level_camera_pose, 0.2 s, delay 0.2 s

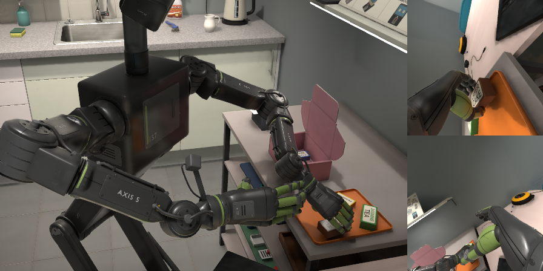R 151 529 740, 49 22 84, 87 -21 -45, 96, tips 15 -12 123, 21 106 124, 4 106 125, -13 107 122, -28 104 102. L 404 853 1000, 59 79 17, -39 10 92, 45, tips 15 -15 124, 21 -74 125, 4 -76 125, -12 -70 122, -27 -72 109. Base. Camera 897, 1 49 87, 100 -2 0
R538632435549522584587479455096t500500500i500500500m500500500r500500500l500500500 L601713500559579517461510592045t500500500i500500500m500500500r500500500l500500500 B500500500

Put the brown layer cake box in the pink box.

R538632435549523584587479455096 L600703515560579516462510592030t500492499i500504499m500503499r500499500
